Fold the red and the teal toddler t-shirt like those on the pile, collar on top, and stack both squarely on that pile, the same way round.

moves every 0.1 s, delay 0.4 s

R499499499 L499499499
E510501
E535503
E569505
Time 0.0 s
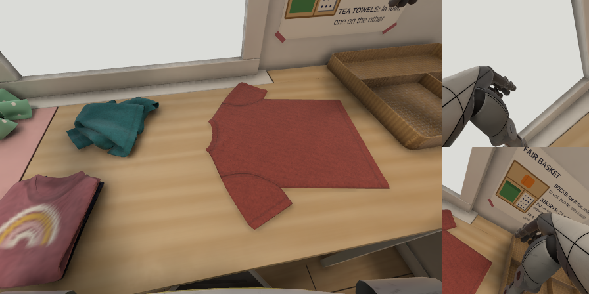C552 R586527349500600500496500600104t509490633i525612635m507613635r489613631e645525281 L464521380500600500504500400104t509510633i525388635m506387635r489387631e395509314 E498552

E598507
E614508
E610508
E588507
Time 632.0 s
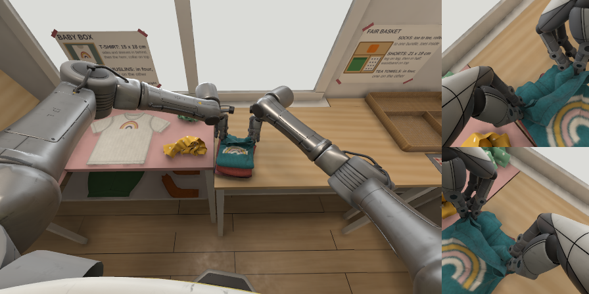C552 R534659387487590458482539590000t517541635i525554635m507555637r488551631e584603304 L501659391503592462472464411000t518452634i529440637m507451632r489448631e427564340 E509552

Rt507546474 Lt506458474
Rt507546474 Lt506457474
Rt507546474 Lt506457474
Rt507546474 Lt506458474
Rt507546474 Lt506458474
Rt506544476i493477488m498484491r500501500 Lt506459476i489531485m499506497
R499499500501500500500t503529486i496489494m499494494r500508501 L501500500501500500500t502476488i493519492m499498500r500493501
R499500501502500500500t499503497i500510501m500512500r500516501 L501500502502500500500t498505498i497498498m499483503r500488501
R499500501502500501500t498487499i501518500m500517499r500519501 L502500502503500499500t496521500i497489498m499477503r500484500
R499500501503500501500t497484500i500519500m499516499r500512499 L502500503503500499500t496523500i497484498r500483500
R499499502503500500500t497483501i500514499m499512499r500509499 L502500503503500499500t497519500i497487498m500489501r500490500
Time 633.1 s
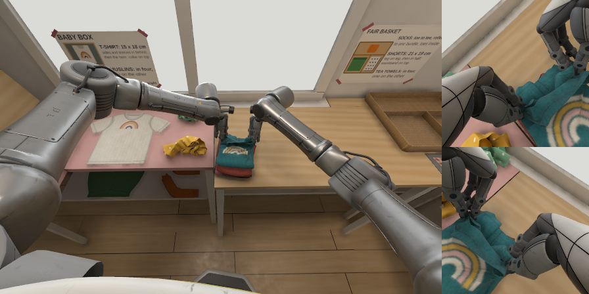C552 R534659387487590459482539590000t517541635i526554635m507555637r488552631e584603304 L501660391503593462472465411000t518452634i529440637m508451632r488448631e427564340 E509552

R500499502503500500500t499494500i499505499m500504499r500504499 L502499503503500499500t499506500i498495500r500494500
R500499502504500501500t500499500i500499500 L501499502503500499500t500500501i499501500
R500499502504500501500m500498500 L501500503504500499500t500498501
R499499502504500501500t500501500 L502500504504500499500
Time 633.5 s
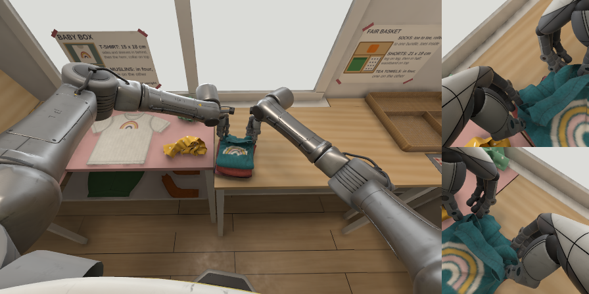C552 R534660389486591462482535592026t515530634i525573636m506572635r488571632e584604304 L502660393504594466472468409027t515471634i526427635m507429635r488429631e427565339 E509552

R499499503505500501500 L502499504504499498500
R500499505505501501500 L502499505505500498500
R500498505505501501500 L502498505506500498500
R500497504506500501500 L502497505506500498500
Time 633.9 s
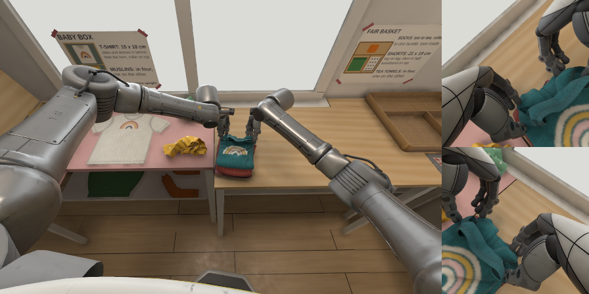C552 R533660390485593467481531593031t515527634i525574636m506574635r488574631e584605303 L503660395505595471471473408031t515473635i524426635m507426635r488426631e426566339 E509552

R501497503506500501500 L501498504506500498500e500504499
R501498503505500501500 L500498503505500498500
R501498503505500501500 L500497502504500498500
R501497503505500501500 L500497503504500499500
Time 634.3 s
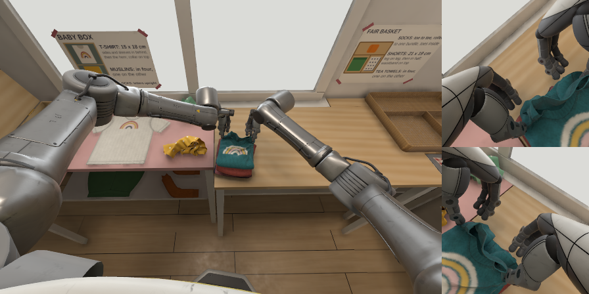C552 R533660393484595474481523595030t515527634i525573636m506574635r488574631e585606302 L504660398508597478471481406030t515473635i524426635m507426635r488426631e425568338 E509552

R501495503504500501500 L500496504504500499500
R501494504504500501500 L501494504504500499500
R501493504504500501500 L501493503504499499500
R501492502 L500493502503499499500
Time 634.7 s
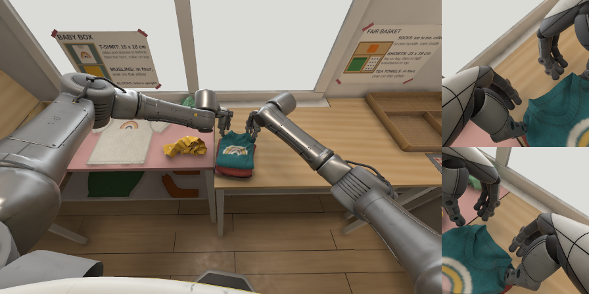C552 R533659396482597481481515597030t515527634i525573636m506574635r488574631e586608300 L504660401510598485471488405030t515473635i524426635m507426635r488426631e424570338 E509552

R500492500501500500500 L500492501
R500491500501500500500 L500491499
R501490499 L500490498
R501489498 L500489498
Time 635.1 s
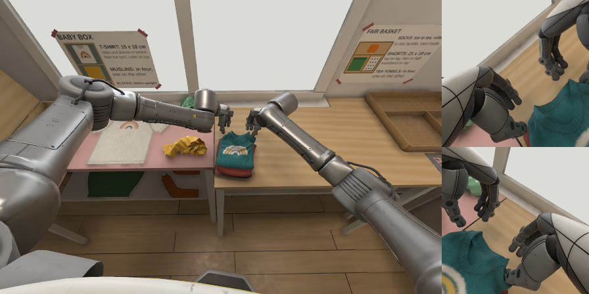C552 R534657398481597487481510598030t515527634i525573636m506574635r488574631e587608299 L504657403512599490471494404030t515473635i524426635m507426635r488426631e422571337 E509552

R501487498e504493504 L499488498
R502486498e504492505 L498486498
R501485497 L498485498
R501484496 L499484497
